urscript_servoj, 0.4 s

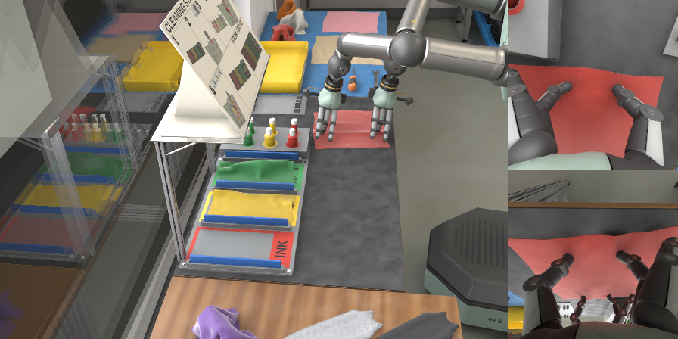R joints 109 -7 -112 90 -64 5 84, 507 121 18, 23 6 -97, -24 97 0, 66, tips 0 -40 145, 23 100 132, 0 43 147, -23 102 130. L joints 105 18 -118 73 -67 7 -109, 686 160 18, 23 6 -97, 26 -97 0, 62, tips 0 39 145, 23 -102 129, 0 -40 146, -23 -101 131. Torso joints 605. Base. Camera 302 1888 1097, 29 -76 -58, -95 -31 -7
servoj([1.8958, -0.1276, -1.9473, 1.5706, -1.1218, 0.0849, 1.4654]) # right
rq_move(122) # right
set_thumb([0.000, -0.040, 0.145]) # right
set_index([0.023, 0.100, 0.132]) # right
set_middle([0.000, 0.043, 0.147]) # right
set_ring([-0.023, 0.102, 0.130]) # right
servoj([1.8285, 0.3124, -2.0655, 1.2686, -1.1614, 0.1269, -1.9081]) # left
rq_move(130) # left
set_thumb([0.000, 0.039, 0.145]) # left
set_index([0.023, -0.102, 0.129]) # left
set_middle([0.000, -0.040, 0.146]) # left
set_ring([-0.023, -0.101, 0.131]) # left
set_torso([0.605])
set_base([0.000, 0.000, 0.0000])

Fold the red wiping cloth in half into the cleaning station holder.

servoj([1.8884, -0.1209, -1.9584, 1.5723, -1.1209, 0.0799, 1.4578]) # right
rq_move(182) # right
set_thumb([0.000, -0.029, 0.143]) # right
set_index([0.023, 0.089, 0.140]) # right
set_middle([0.000, 0.023, 0.144]) # right
set_ring([-0.023, 0.092, 0.138]) # right
servoj([1.8155, 0.2959, -2.0688, 1.2477, -1.1567, 0.1303, -1.9099]) # left
rq_move(182) # left
set_thumb([0.000, 0.029, 0.144]) # left
set_index([0.023, -0.093, 0.137]) # left
set_middle([0.000, -0.024, 0.144]) # left
set_ring([-0.023, -0.091, 0.138]) # left
set_torso([0.604])
set_base([0.000, 0.000, -0.0005])
